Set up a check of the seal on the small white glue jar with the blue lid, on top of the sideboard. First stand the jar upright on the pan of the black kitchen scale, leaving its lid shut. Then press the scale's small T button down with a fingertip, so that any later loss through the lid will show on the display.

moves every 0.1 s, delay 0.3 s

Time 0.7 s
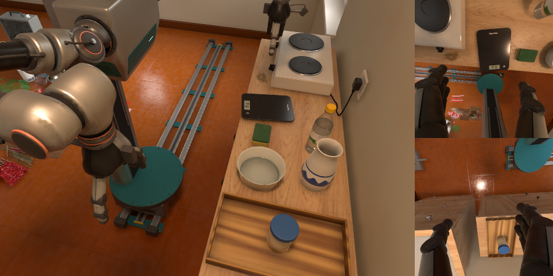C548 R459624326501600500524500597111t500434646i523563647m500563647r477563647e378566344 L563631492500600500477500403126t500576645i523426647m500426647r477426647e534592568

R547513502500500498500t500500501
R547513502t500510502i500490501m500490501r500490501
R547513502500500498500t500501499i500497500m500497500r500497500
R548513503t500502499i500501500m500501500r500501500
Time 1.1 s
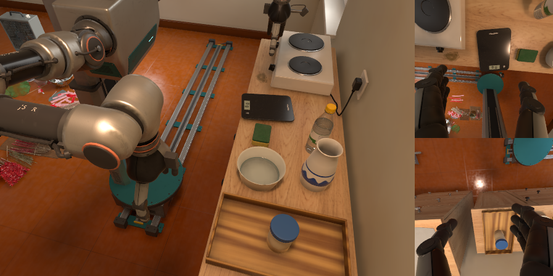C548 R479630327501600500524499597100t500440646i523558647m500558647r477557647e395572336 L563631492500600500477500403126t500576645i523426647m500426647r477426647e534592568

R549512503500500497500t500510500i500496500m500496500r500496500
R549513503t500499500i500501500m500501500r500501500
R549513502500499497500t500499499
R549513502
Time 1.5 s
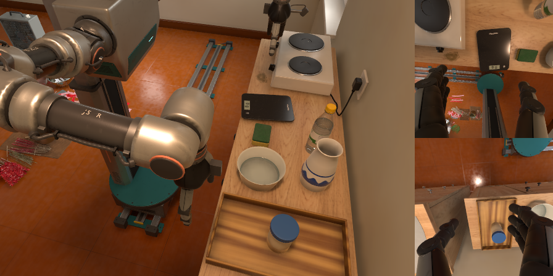C548 R499635328502600501524499597091t500445646i523554647m500554647r477554647e416565337 L563631492500600500477500403126t500576645i523426647m500426647r477426647e534592568

R549513503500500497500
R550513503
R549514502
R547516502500499498500
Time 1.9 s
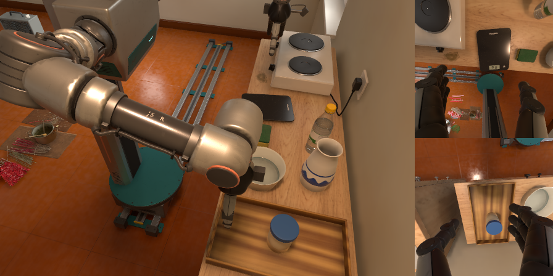C548 R521642329504600502524497597092t500444645i523554647m500554647r477554647e438564342 L563631492500600500477500403126t500576645i523426647m500426647r477426647e534592568

R542519503500499497500
R536521503
R528522502499500498500
R521522501
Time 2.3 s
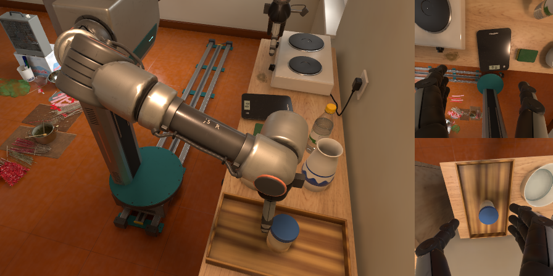C548 R540649330506600503523496597093t500444645i523554647m500554647r477554647e458571348 L563631492500600500477500403126t500576645i523426647m500426647r477426647e534592568

R514521501
R508519501e511507506
R504514500e508499507
R501508500e505497505
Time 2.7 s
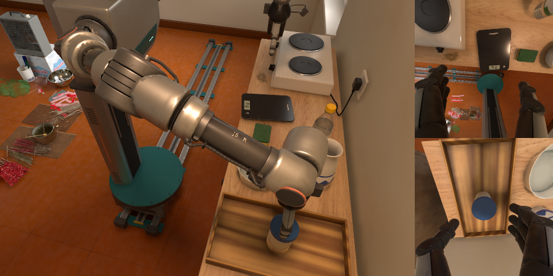C548 R550659330507600502523496597093t500444645i523554647m500554647r477554647e468579352 L563631492500600500477500403126t500576645i523426647m500426647r477426647e534592568

R500503500
hold
hold
hold
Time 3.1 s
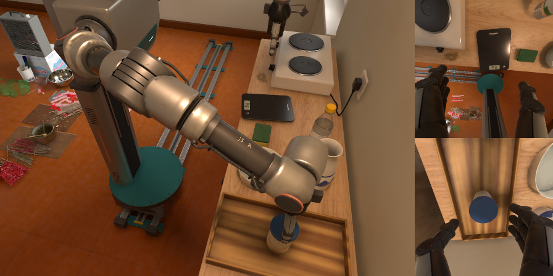C548 R551663330507600502523497597093t500444645i523554647m500554647r477554647e471579354 L563631492500600500477500403126t500576645i523426647m500426647r477426647e534592568

R501508500e505499505
R502514500e510499509
R501514500e508498508
Re503498504
R499502500
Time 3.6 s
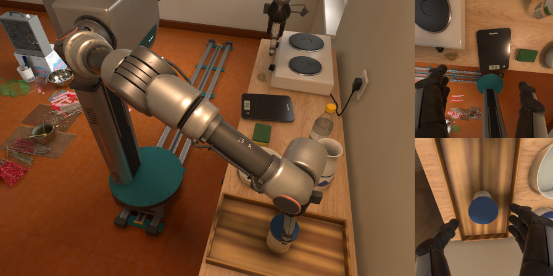C548 R551666330507600502523496597093t500444645i523554647m500554647r477554647e473579356 L563631492500600500477500403126t500576645i523426647m500426647r477426647e534592568

hold
hold
hold
hold
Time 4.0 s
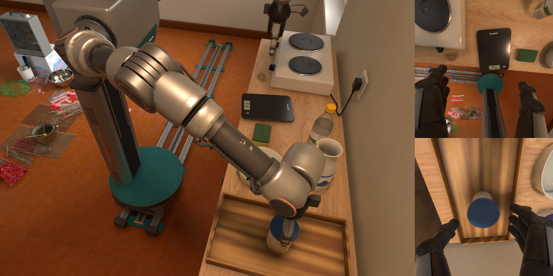C548 R551668330508600502523497597093t500444645i523554647m500554647r477554647e474578356 L563631492500600500477500403126t500576645i523426647m500426647r477426647e534592568

R500505500e500504500 L500505500e500505500
R500513500e500512500 L500513500e500513500
R500521500e500519500 L500521500e500519500
R501525500e501523500 L501526500e500522501
R501524500e500522500 L501524500e500522500
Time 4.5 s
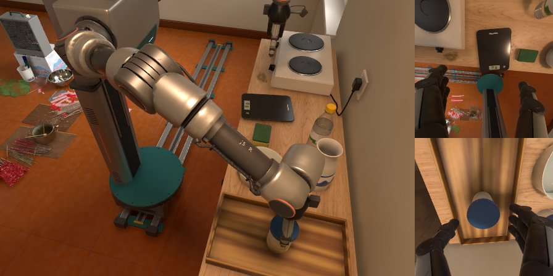C548 R551671330508600502523497597093t500444645i523554647m500554647r477554647e474581356 L563634492500600500477500403126t500576645i523426647m500426647r477426647e534594568

R500520500e500520500 L500520500e500520500
R500519500e499519500 L499519500e500520500
R500517500e500518500 L499517500e500518500
R500513500e499515500 L500513500e500515500
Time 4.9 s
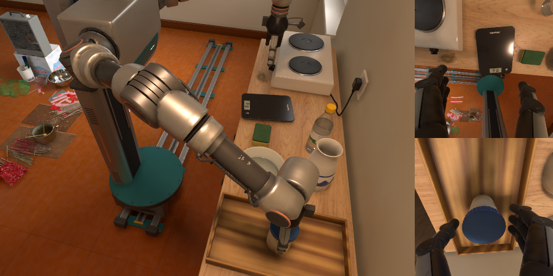C548 R551681330508600502523497597093t500444645i523554647m500554647r477554647e474591356 L563644492500600500477500403126t500576645i523426647m500426647r477426647e534604568

R500507500e498509500 L501507500e500510499
Re499503501
hold
L499500500
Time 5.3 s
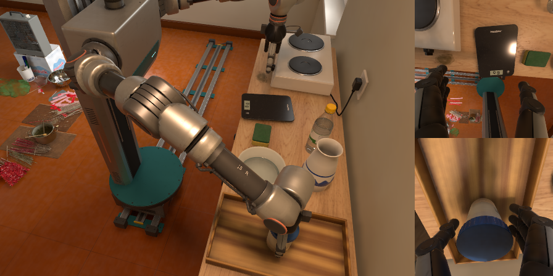C548 R551687330508600502523497597093t500444645i523554647m500554647r477554647e474597356 L563650492500600500477500403126t500576645i523426647m500426647r477426647e534610568

hold
R501501500500500499500t500503500i500499499m500499499r500499499
R502500500499500496500t500505500i500496499m500496499r500496499
R504499500499500494500t500502500i500501500m500501500r500501500
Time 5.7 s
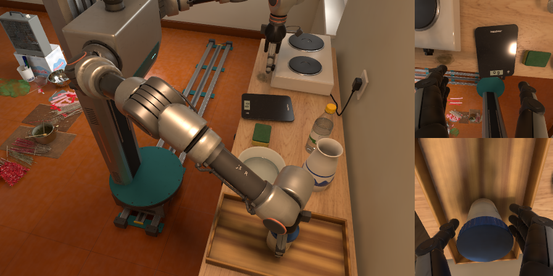C548 R551687330508600502523497597093t500444645i523554647m500554647r477554647e474597357 L563650492500600500477500403126t500576645i523426647m500426647r477426647e534611568

R503499500499500495500t500506501i500498501m500498501r500498501
Rt500499500i500498500m500498500r500498500
R500500500t500502500i500498500m500498500r500498500
Rt500509500i500494500m500494500r500494500
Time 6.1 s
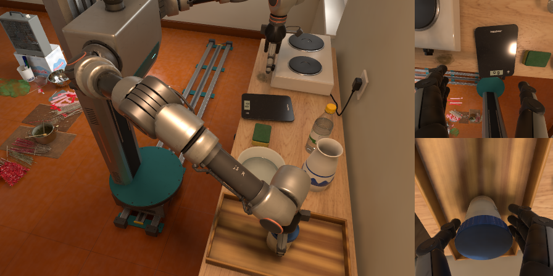C548 R553686330514599500523496597088t500447645i523553647m500553647r477553647e472595355 L563650492500600500477500403126t500576645i523426647m500426647r477426647e534611568

Rt500503500i500497500m500497500r500497500
Rt500506500i500492500m500492500r500492500
Rt500507500i500488500m500488500r500488500
Rt500508500i500488500m500488500r500488500
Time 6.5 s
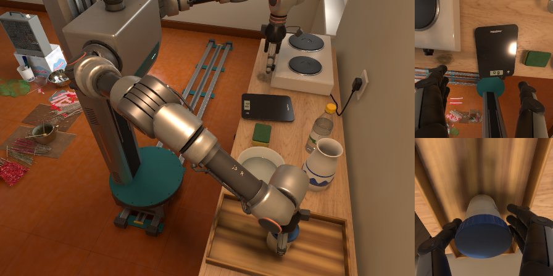C548 R553686330514599500523497597078t500452645i523548647m500548647r477548647e471595355 L563650492500600500477500403126t500576645i523426647m500426647r477426647e534611568

Rt500507500i500489500m500489500r500489500
Rt500495500i500495500m500500499r500495500
Rt500502500i500499500m500498500r500499500
Rt500512498i500497499m500494499r500497499
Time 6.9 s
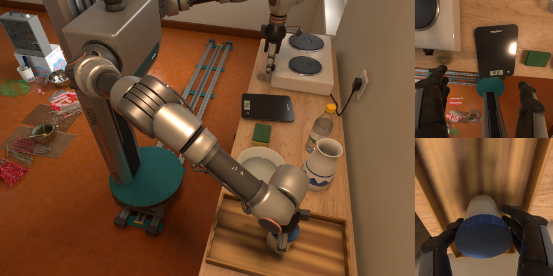C548 R553686330514599500523497597064t500457645i523536647m500538647r477536647e471595355 L563650492500600500477500403126t500576645i523426647m500426647r477426647e534611568

Rt500522496i500492498m500489498r500492498
Rt500523496i500491498m500487498r500491498
Rt500523495i500488498m500481497r500490498
Rt500522496
hold
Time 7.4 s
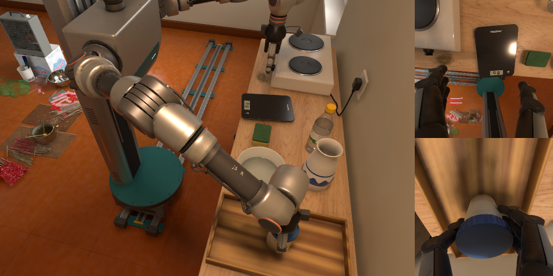C548 R553686330514599500523497597061t500460645i523532646m500539646r477531646e471595355 L563650492500600500477500403126t500576645i523426647m500426647r477426647e534611568

hold
hold
R500499500
R500492500
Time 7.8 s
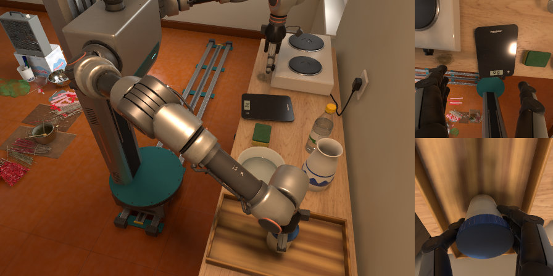C548 R553686330514599500523496597061t500460645i523532646m500539646r477530646e471595355 L563650492500600500477500403126t500576645i523426647m500426647r477426647e534611568

R500483500
R496471503
R490464507e483477496
R479465515e471474490
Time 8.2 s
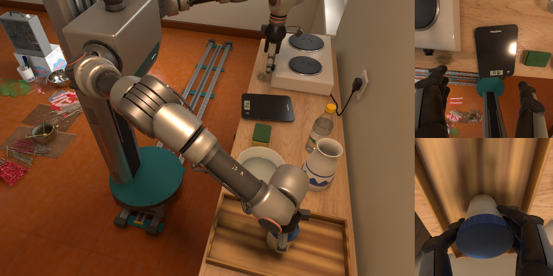C548 R553684330514599500523496597061t500460645i523532646m500539647r477530646e471593356 L563650492500600500477500403126t500576645i523426647m500426647r477426647e534611568

R469471521e464471489
R465478525e462475489
R465484526e464481490
R468489523e469484493
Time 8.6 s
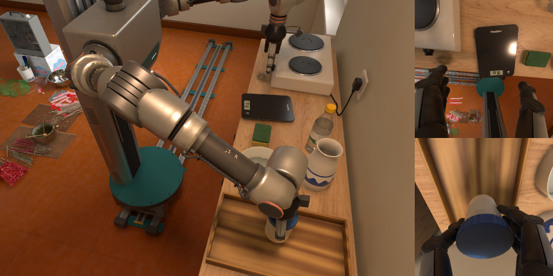C548 R546671335515599500523497597061t500460645i523532646m500539647r477530646e459581352 L563650492500600500477500403126t500576645i523426647m500426647r477426647e534611568

R472491520
R477492517
R481493513
R489496507
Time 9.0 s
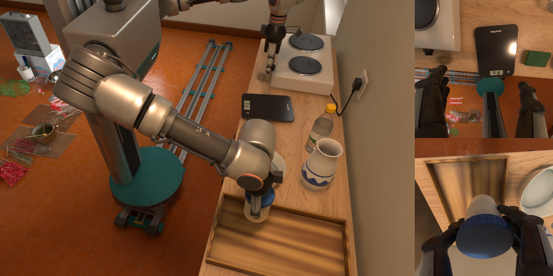C548 R532664345515599499523497597061t500460645i523532646m500539647r477530646e445573350 L563650492500600500477500403126t500576645i523426647m500426647r477426647e534611568

R496499502
hold
hold
hold
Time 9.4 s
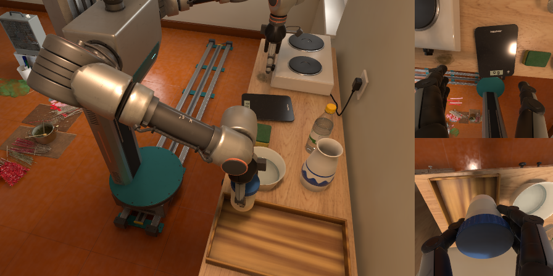C548 R525662350515599500523497597061t500460645i523532646m500539647r477530646e440570350 L563650492500600500477500403126t500576645i523426647m500426647r477426647e534611568

B500505501
B500513502
B501523503
B501533504
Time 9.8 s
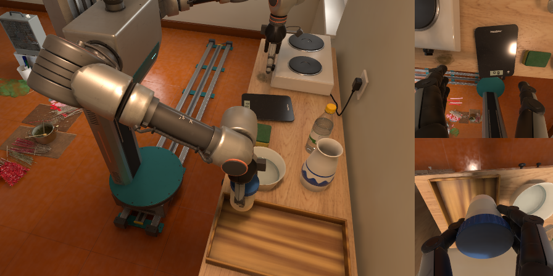C548 R525662350515599500523496597061t500460645i523532646m500539647r477530646e441571350 L563650492500600500477500403126t500576645i523426647m500426647r477426647e535611568

B500542505
B501549506
B502555506
B502560507
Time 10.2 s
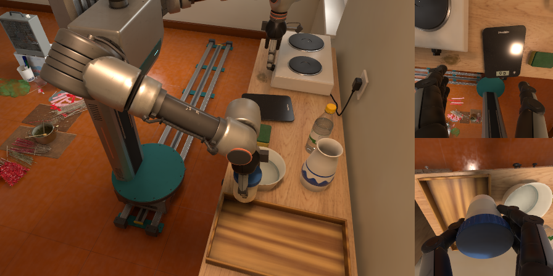C548 R530662361514599501522496597061t500460645i523532646m500539647r477530646e446571364 L566650504500600500478500402126t500576645i523426647m500426647r477426647e537611583

B503564508
B503566508
B503568508
B504568508
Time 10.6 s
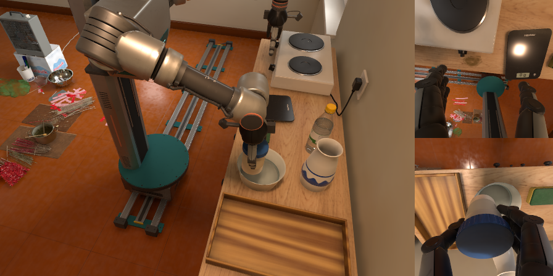C548 R539662388514599501520496598061t500460645i523532646m500539647r477530646e456571389 L572650531500600500480500402126t500576645i523426647m500426647r477426647e542611610

B504566508
B504563508
B505559508
B505554507
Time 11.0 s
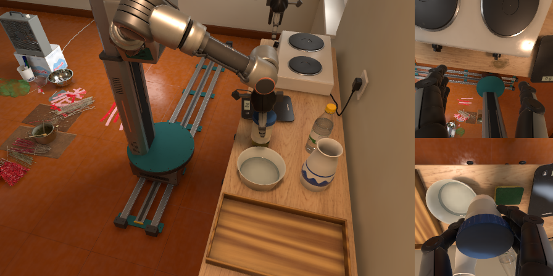C548 R550662420514599501518497598061t500460645i523532646m500539647r477530646e466571419 L579650564500600500482500402126t500576645i523426647m500426647r477426647e547611642

B504548506
B503540505
B503532504
B503523503
